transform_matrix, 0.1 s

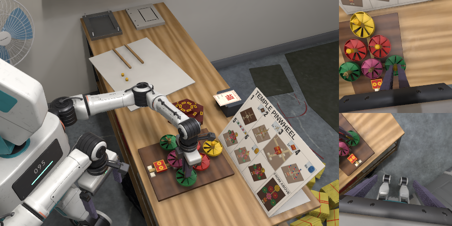R 372 32 236, 0 0 -100, 0 -100 0, 128. L 530 321 83, 0 0 -100, 73 -68 1, 15. Base. Camera 782 -337 1160, -31 62 -73, 90 44 0
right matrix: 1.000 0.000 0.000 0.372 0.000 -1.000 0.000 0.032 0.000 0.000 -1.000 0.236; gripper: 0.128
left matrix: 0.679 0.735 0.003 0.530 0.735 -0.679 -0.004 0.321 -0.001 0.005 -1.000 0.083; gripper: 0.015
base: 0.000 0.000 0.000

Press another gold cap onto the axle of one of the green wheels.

left matrix: 0.679 0.735 -0.001 0.530 0.735 -0.679 0.004 0.320 0.002 -0.003 -1.000 0.081; gripper: 0.028
